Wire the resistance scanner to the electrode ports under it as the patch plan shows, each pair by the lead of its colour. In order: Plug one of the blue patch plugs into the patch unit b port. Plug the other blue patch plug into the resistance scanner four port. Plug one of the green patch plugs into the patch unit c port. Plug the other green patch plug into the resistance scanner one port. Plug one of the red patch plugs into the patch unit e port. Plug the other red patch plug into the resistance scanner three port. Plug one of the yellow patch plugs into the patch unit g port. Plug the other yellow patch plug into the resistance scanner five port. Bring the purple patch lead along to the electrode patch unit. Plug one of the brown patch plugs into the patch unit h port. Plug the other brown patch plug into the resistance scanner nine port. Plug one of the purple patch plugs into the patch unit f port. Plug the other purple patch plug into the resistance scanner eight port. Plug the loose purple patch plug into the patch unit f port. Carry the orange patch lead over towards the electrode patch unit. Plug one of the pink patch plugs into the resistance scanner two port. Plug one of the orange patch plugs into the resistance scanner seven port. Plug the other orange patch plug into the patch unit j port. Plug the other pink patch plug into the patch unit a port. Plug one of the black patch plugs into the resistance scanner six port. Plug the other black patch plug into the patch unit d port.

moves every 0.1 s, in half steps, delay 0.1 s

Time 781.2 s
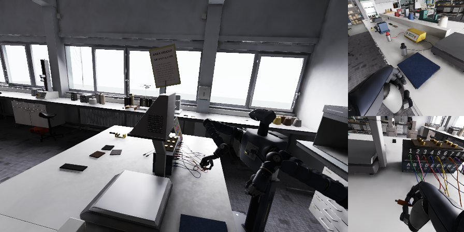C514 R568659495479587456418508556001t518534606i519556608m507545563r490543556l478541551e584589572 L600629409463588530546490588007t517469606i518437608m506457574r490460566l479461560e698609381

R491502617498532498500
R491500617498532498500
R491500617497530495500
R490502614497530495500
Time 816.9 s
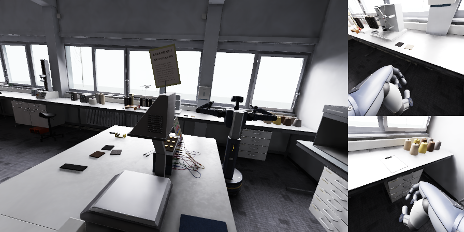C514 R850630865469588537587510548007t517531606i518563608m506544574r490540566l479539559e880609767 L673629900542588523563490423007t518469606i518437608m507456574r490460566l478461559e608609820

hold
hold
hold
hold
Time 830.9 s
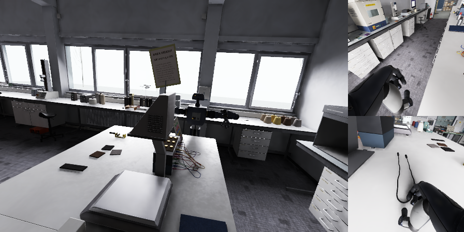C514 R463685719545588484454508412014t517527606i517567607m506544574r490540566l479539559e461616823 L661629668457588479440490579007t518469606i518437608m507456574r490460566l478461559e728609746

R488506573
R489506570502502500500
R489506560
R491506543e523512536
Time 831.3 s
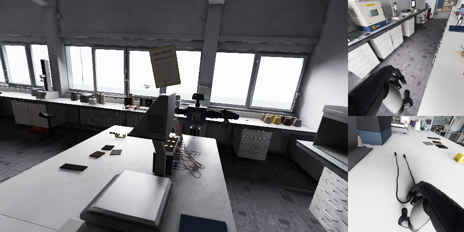C514 R460685734544588483452508413014t517527606i517567608m506544574r490540566l479539559e468618836 L661629668457588479440490579007t518469606i518437608m507456574r490460566l478461559e728609746

R497506523
hold
hold
hold
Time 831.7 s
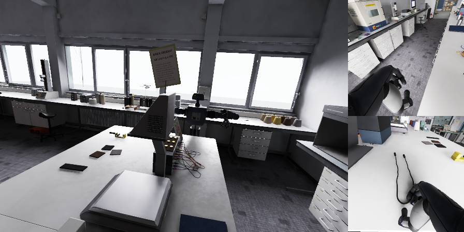C514 R459685738544588483452508413014t517527606i517568608m506544574r490540566l479539559e471619841 L661629668457588479440490579007t518469606i518437608m507456574r490460566l478461559e728609746

R502474491
R504442481
R504422481
R504422491i500500499
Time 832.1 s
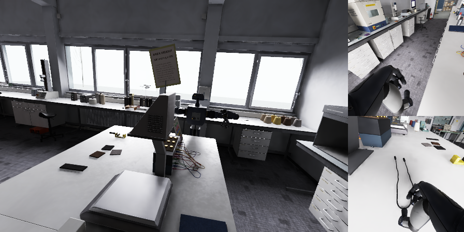C514 R460677735545588484452509413014t517527606i517568608m506544574r490540566l479539559e470618840 L660629668457588479440490579007t518469606i518437608m507456574r490460566l478461559e728609745

R502450498
R500482500
hold
hold
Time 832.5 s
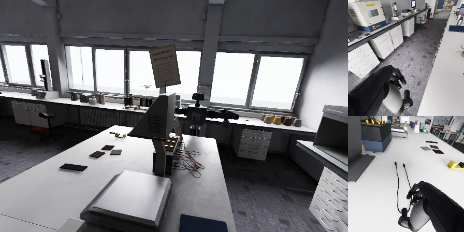C514 R460668735545588484452509413014t517527606i517568607m506544574r490540566l479539559e470617841 L661629668457588478440490579007t518469606i518437608m507456574r490460566l478461559e728609745

R500488490496512501500t500504500i500496500e503504503
R497472478493524506500t500505500i501495500e503502503
R494460456492538508500t500503500i500498500e493496489
R493458434491548506500t500504498i500496498m500500499r500500499
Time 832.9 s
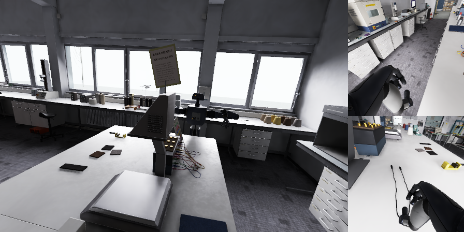C514 R459664731540589476441505419009t517530606i518564608m506544574r490540566l479539559e471618841 L661629668457588479440490579007t518469606i518437608m507456574r490460566l478461559e728609746

R490472410493546504500t500499500i500498500m501500500r500501500
R486492394497542503500t500501499i501496499m500500499
R484498387500540500500t501507497i502490496m500500497r500500498l500500498e451490384
R485500389500538500500t500501500i500498500m500500501r500499500l500500501
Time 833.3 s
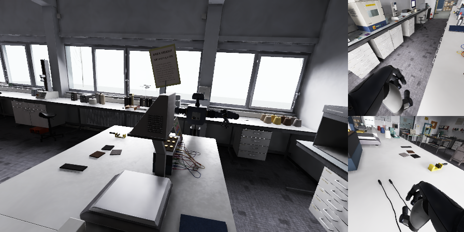C514 R456659710527588461418500443006t518532605i518561607m506544573r490541566l479539559e463615828 L661629668457588479440490579007t518469606i518437608m507456574r490460566l478461559e728608746

R485500391500538500500t500498502i499503502r500500501l500500501
R488504392500540500500m500500502
R490530404500546502500t500498501
R492556418500550502500
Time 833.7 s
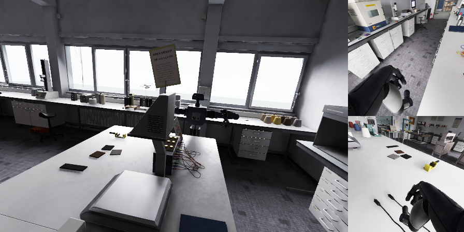C514 R453660686515588455405501469006t518532606i518562608m506543574r490540566l479539560e457612799 L660629668457588478440490579007t518469606i518437608m507456574r490460566l478461559e728609746

R493564442500544500500
R496552464500532500500
R499530486500518502500
hold
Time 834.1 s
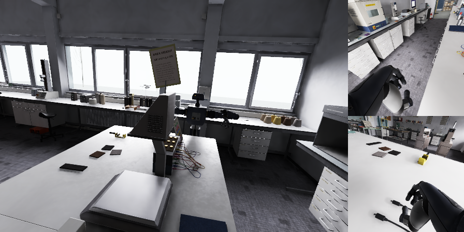C514 R451672675502588453400501497006t518532606i518562608m506543574r490540566l479539560e459614777 L660629668457588479440490579007t518469606i518437608m507456574r490460566l478461559e728609746

hold
hold
hold
hold
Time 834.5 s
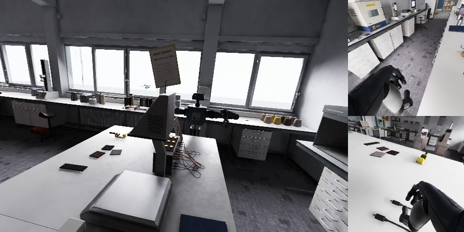C514 R451672675501588453400500498006t518532606i518562608m506543574r490540566l479539560e459614775 L661629668457588479440490579007t518469606i518437608m507456574r490460566l478461559e728609746

R485528481t500497500i500503500
R473554463500498498500
R480556468
R494542481500498500500e508506473
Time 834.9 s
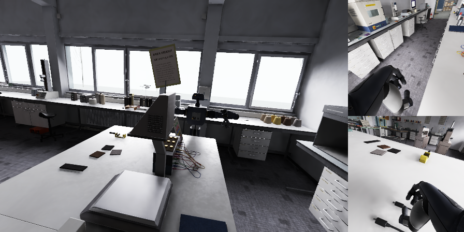C514 R448679670502588453400501497010t518529606i518565608m506543574r490540566l479539560e460616771 L661629668457588478440490579007t518469606i518437608m507456574r490460566l478461559e728609746

R500530492e505504487
R500518500
R502512502
R500506500
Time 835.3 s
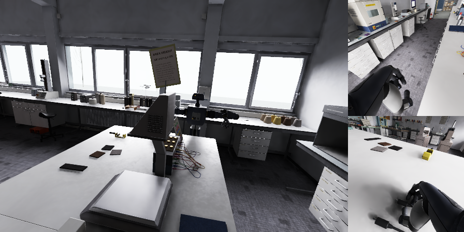C514 R448685669502588453400500496011t518529606i518565608m506543574r490540566l479539560e461618768 L661629668457588478440490579007t518469606i518437608m507456574r490460566l478461559e728609746

hold
Ri499501500
hold
Rt499499500
Rt499504500i500497500
Rt500505500i501496500
R500502500i500496500
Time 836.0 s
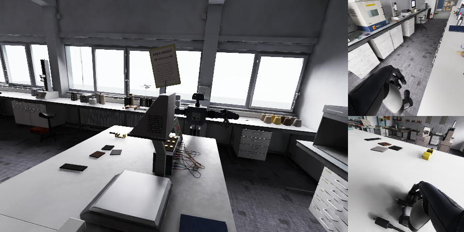C514 R448685669502588453400500496009t517530606i518564607m506543574r490540566l479539560e461618768 L661629668457588479440490579007t518469606i518437608m507456574r490460566l478461559e728609746

Ri500496500
Ri500496500
Rt500501500i501496500
Rt500502500i501496500
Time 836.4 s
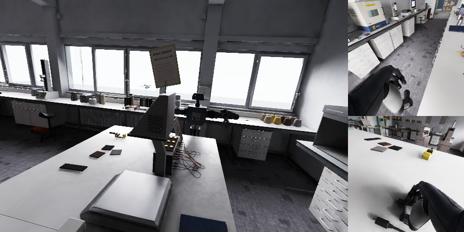C514 R448686669502588453400500496003t518533606i518559607m506543574r490540566l479539560e462618768 L661629668457588479440490579007t518469606i518437608m507456574r490460566l478461559e728609746

Rt500501499i500498499r500500499l500500499
R500500500t500505497i500496497m500500497r500500497l500500497
R500490500t500506496i501494496l501500497
R500478500t500503499i500497499m500500497r500500497
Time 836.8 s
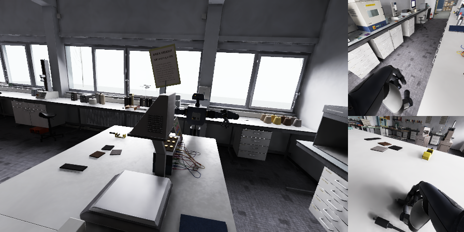C514 R448686669502588453400500496001t518534605i519558607m506543572r490540564l479539558e461618768 L661629668457588479440490579007t518469606i518437608m507456574r490460566l478461559e728609746

R500460500m500500497r500500497l501501498
R500452500m500500497r500500497l500500498
R500468500t501504499i501496499m500500497r500500497l500500498
Rm500500497r500500497l500500498
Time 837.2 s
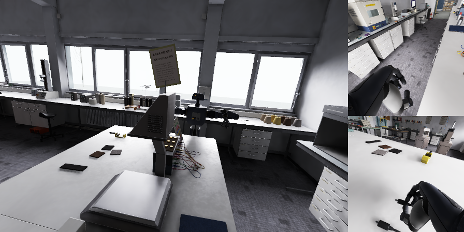C514 R448677669502588453400500496001t518534606i518558607m506543569r490540561l479540555e461616769 L661629668457588479440490579007t518469606i518437608m507456574r490460566l478461559e728609746

hold
R498500500t500504498m500500497r500501498l500501498
R500496502
R507476511498498498500
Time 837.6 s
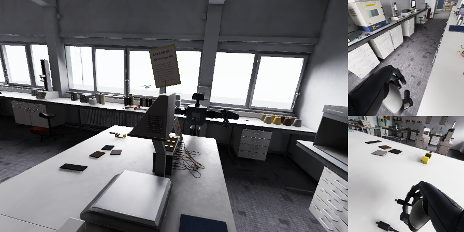C514 R447677669502588453400500496001t518535606i519558608m506544565r490541558l479540553e461615770 L660629668457588479440490579007t518469606i518437608m507456574r490460566l478461559e728609746

R515454521496496499500m500501499r499501499l500501499
R520426534494494499500
R526404543494494499500i501495497r499501499
R531394548494492499500r500501499
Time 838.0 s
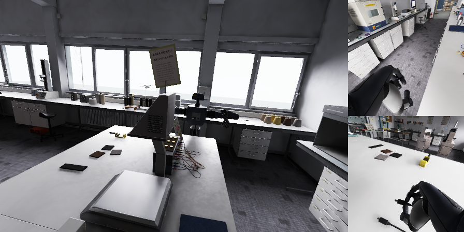C514 R451665674504586450400501493001t518535606i519558608m506544564r490542557l478541552e459613777 L660629668457588479440490579007t518469606i518437608m507456574r490460566l478461559e728609746

R531394548494492499500t501505498
R531394546493492497500t501507497i500494497m500501499r500501499
R531394546491492498500i500493497l500500499
R530394549492490500500t501508496i501492496
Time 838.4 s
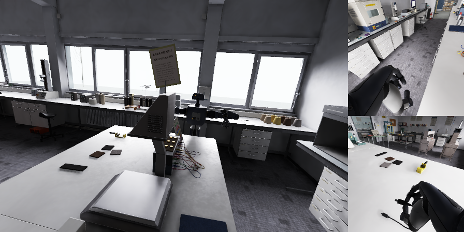C514 R458641684507583445401501488001t518535606i518557607m506545563r490543556l478542551e457609790 L661629668457588479440490579007t518469606i518437608m507456574r490460566l478461559e728609746

R530396549494490499500t501509496
R532396550493492497500
R534396552491494496500i502491496
R537402555488494492500
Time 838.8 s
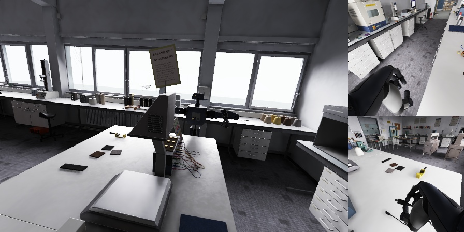C514 R465619695511580441402500482001t518535606i518557607m506545563r490543556l478542551e457608799 L660629668457588479440490579007t518469606i518437608m507456574r490460566l478461559e728609746

R540406561486496491500
R542410566485498489500
R543412570485498487500
R542410568483500488500
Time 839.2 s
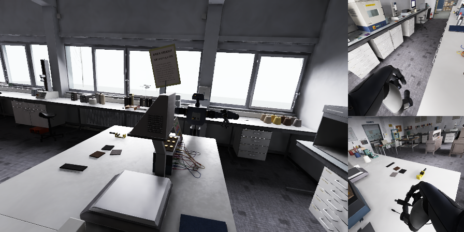C514 R474598708518572433402505479001t518535606i520557608m506545563r490543556l478542551e457607805 L660629668457588479440490579007t518469606i518437608m507456574r490460566l478461559e728609746

R541408562483500488500
R537402553483498489500e504472491
R531394544484498491500
R524390535484500493500
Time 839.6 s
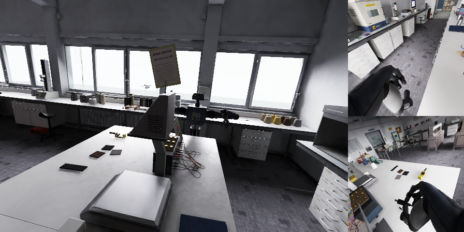C514 R482577721523561424403510478001t518535606i520557608m506545563r490543556l478542551e458604806 L660629668457588479440490579007t518469606i518437608m507456574r490460566l478461559e728609746

R518396525485500495500t502509496i501492496
R510410516483502496500t502510495i501491495
R504426509481502496500
R501440504481502496500t501508496i500493495
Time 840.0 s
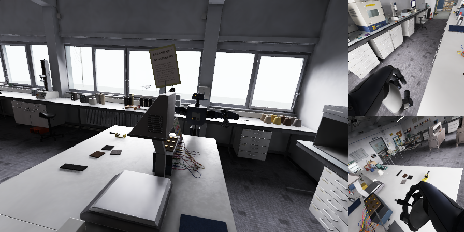C514 R485556726524550417403510478001t518535606i520557608m506545563r490543556l478542551e459595799 L661629668457588479440490579007t518469606i518437608m507456574r490460566l478461559e728609746

R500448502483502496500t501505498i499495497e505480497
R500454500487502497500t501504498i500496498
R500460502491500498500
R500468500496500499500i501496498l501500501
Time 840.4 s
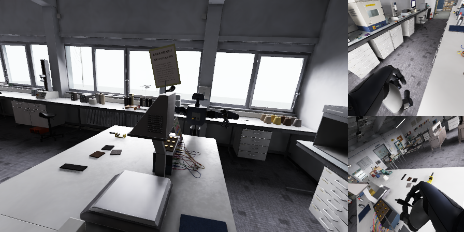C514 R486544726525540412403511478002t518534606i518557608m506545563r490543556l478542551e460590797 L660629668457588479440490579007t518469606i518437608m507456574r490460566l478461559e728609746

R500472500m500499501
R500474500498500500500
R500476500498500500500
R500476500
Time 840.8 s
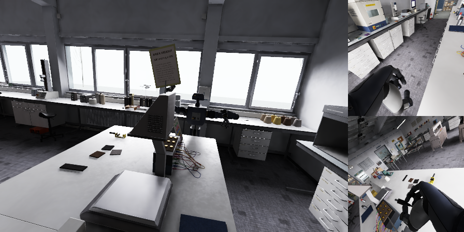C514 R486538726525538411403510477001t518534606i519557608m506545564r490543556l478542551e461586795 L660629668457588479440490579007t518469606i518437608m507456574r490460566l478461559e728609746

R500474500
R500470500
R500464500
R500460500
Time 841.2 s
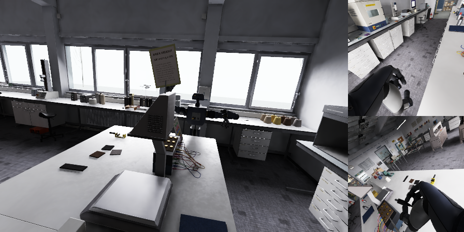C514 R485532726525538411403510477001t518534606i519557608m506544564r490543556l478542551e463582792 L660629668457588479440490579007t518469606i518437608m507456574r490460566l478461559e728609746

R502456500
R500450500
R500450502
R500458500
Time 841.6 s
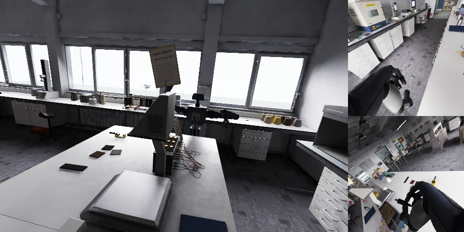C514 R485522726525538411403510477001t518534606i519557608m506544564r490543556l478542551e466575789 L660629668457588478440490579007t518469606i518437608m507456574r490460566l478461559e728609746

R500470500
R500486500
hold
hold
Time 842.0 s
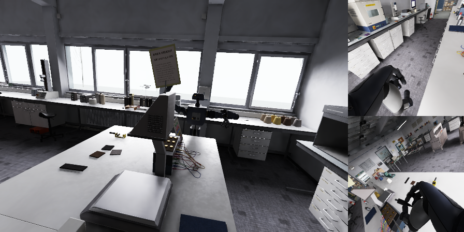C514 R486517726525538411403510477001t518534606i519557608m506544564r490543556l478542551e469570787 L661629668457588479440490579007t518469606i518437608m507456574r490460566l478461559e728609746

hold
hold
R500498500
R500496500
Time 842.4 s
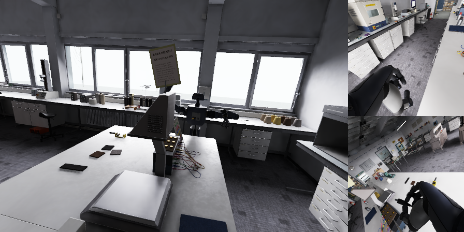C514 R486517726525538411403510478001t518534606i519557608m506544564r490543556l478542551e469570787 L660629668457588479440490579007t518469606i518437608m507456574r490460566l478461559e728609746

hold
hold
hold
hold
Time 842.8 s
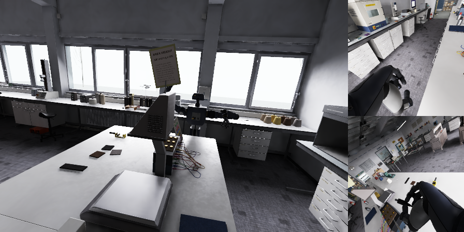C514 R486516726525538411403510478001t518534606i519557608m506544564r490543556l478542551e469570787 L661629668457588479440490579007t518469606i518437608m507456574r490460566l478461559e728609746

hold
hold
hold
hold
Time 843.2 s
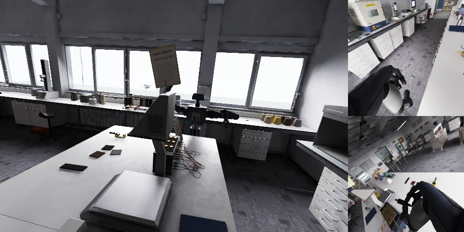C514 R486516726525538411403510478001t518534606i519557608m506544564r490543556l478542551e469570787 L661629668457588479440490579007t518469606i518437608m507456574r490460566l478461559e728609746

hold
hold
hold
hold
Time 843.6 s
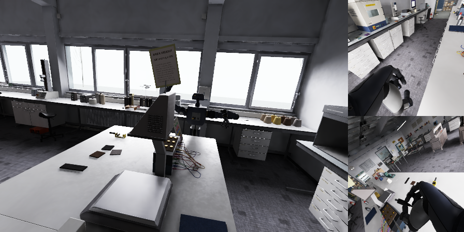C514 R485516726525538411403510478001t518534606i519557608m506544564r490543556l478542551e469570787 L660629668457588479440490579007t518469606i518437608m507456574r490460566l478461559e728609746

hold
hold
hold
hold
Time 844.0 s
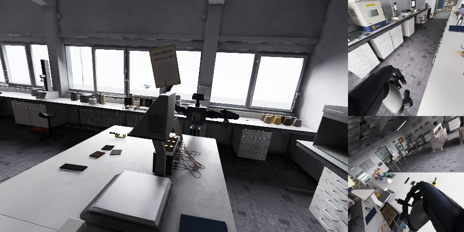C514 R485516726525538411403510478001t518534606i519557608m506544564r490543556l478542551e469570787 L660629668457588479440490579007t518469606i518437608m507456574r490460566l478461559e728609746

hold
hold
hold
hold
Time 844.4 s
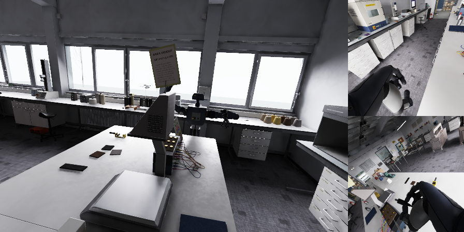C514 R485516726525538411403510478001t518534606i519557608m506544564r490543556l478542551e469570787 L660629668457588479440490579007t518469606i518437608m507456574r490460566l478461559e728609746

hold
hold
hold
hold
